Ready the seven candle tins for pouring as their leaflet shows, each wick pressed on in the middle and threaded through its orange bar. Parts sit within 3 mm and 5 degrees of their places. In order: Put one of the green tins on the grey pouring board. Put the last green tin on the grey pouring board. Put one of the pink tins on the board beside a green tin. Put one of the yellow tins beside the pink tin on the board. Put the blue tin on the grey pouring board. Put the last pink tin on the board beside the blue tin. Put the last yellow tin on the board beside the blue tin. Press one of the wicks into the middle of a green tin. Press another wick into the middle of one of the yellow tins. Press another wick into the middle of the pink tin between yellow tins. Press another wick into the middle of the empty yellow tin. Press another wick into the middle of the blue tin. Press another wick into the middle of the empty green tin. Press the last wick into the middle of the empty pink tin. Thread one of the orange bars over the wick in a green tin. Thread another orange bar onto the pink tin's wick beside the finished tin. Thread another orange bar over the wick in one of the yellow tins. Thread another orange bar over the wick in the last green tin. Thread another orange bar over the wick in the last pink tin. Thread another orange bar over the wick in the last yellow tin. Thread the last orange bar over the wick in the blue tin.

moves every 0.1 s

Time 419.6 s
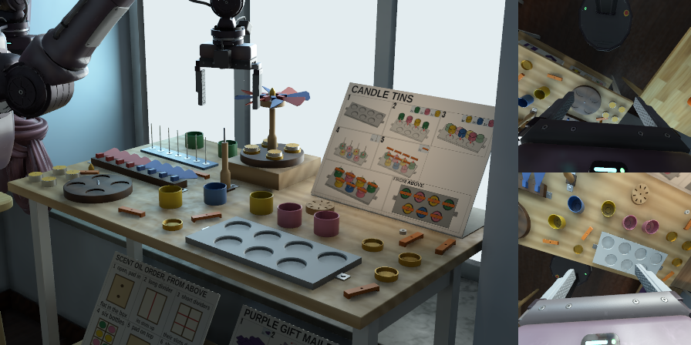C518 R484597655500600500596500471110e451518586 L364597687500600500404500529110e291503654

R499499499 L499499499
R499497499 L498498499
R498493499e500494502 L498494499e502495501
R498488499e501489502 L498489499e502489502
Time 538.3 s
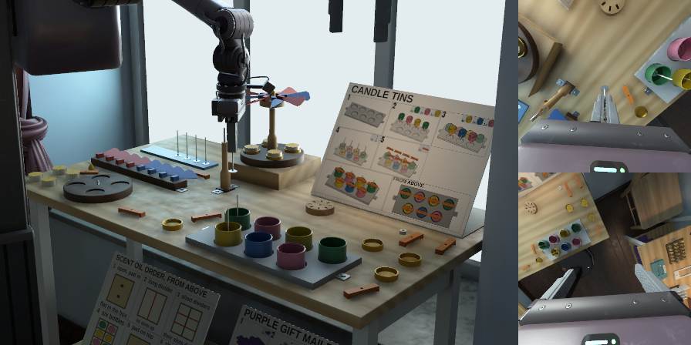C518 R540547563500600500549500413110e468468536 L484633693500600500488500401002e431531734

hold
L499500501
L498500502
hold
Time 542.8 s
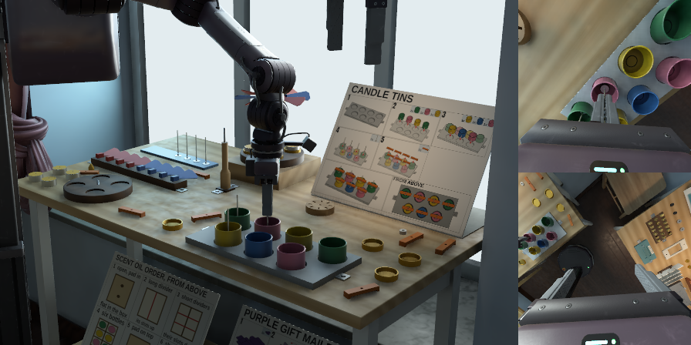C518 R533547518500600500533500406110e458468504 L504653641500600500494500400002e463545690

L498508501
L499505501
L499505501500500500518
hold
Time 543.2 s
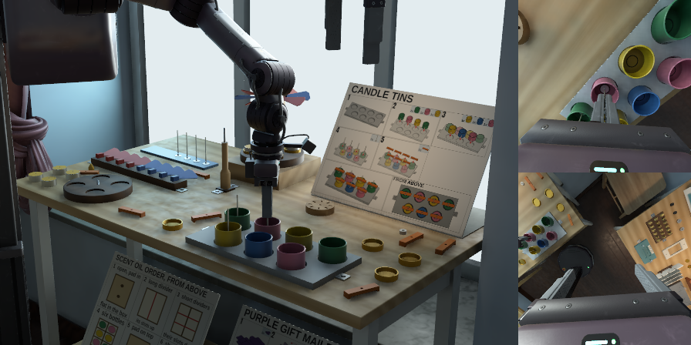C518 R533547518500600500533500406110e458468504 L504653641500600500494500400002e463546689

hold
hold
hold
hold
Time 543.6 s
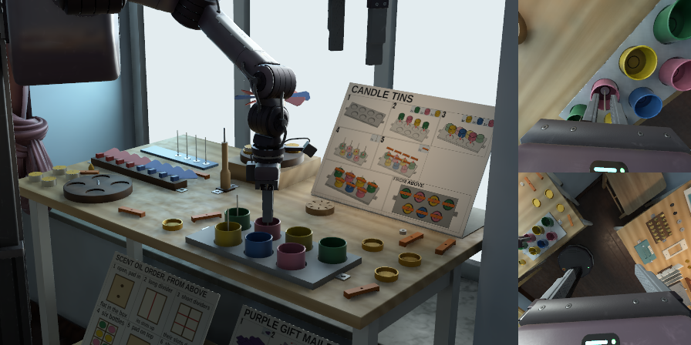C518 R534547519500600500533500406110e458469504 L505655641500600500494500400020e463547689

hold
hold
hold
hold
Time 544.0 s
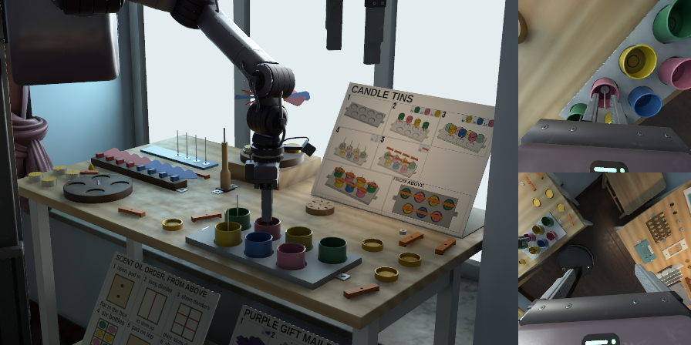C518 R533547518500600500533500406110e458468504 L504654641500600500494500400020e463547689

hold
hold
L498499500
hold
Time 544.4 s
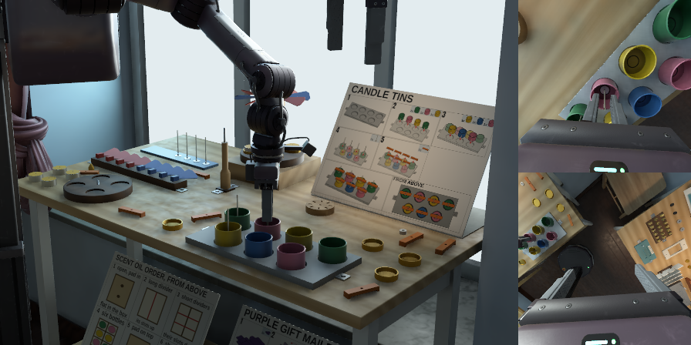C518 R533547518500600500533500406110e458468504 L504654641500600500494500400020e463547689

L499499500
hold
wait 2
L498489501
L498478501
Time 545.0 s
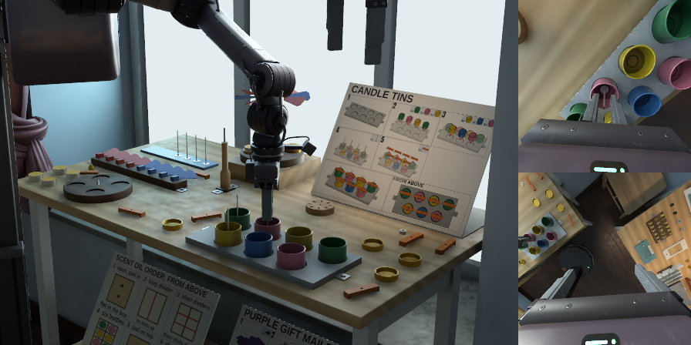C518 R533547518500600500533500406110e458468504 L504653640500600500494500400020e463546690

L499471502
L498467505
L498466516
L498466529
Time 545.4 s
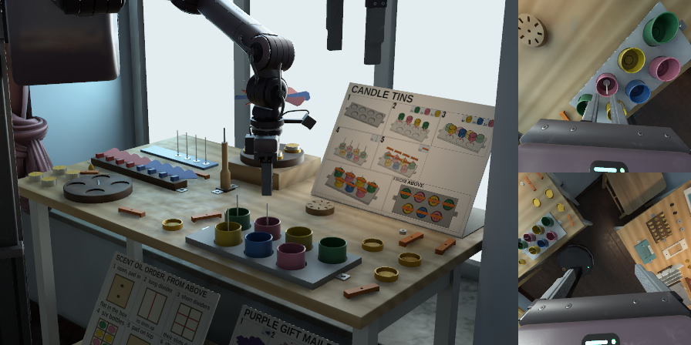C518 R533547518500600500533500406110e458468504 L504639644500600500494500400020e461538696

L496469538
L496472543e483478527
L495475546
L494477547
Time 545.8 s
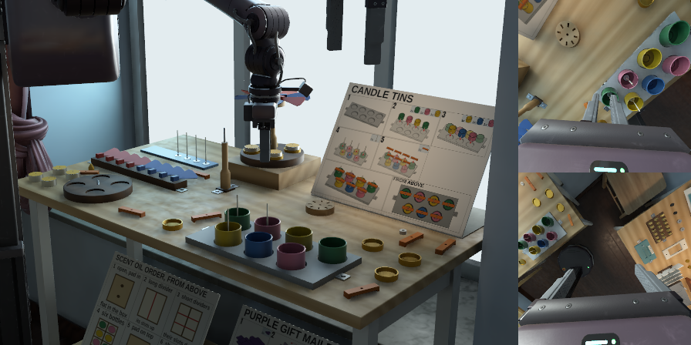C518 R533547519500600500533500406110e458469504 L503626662500600500494500400020e453529709

L493478547
L493480547
L492481548e476479518
L491482548e478478514
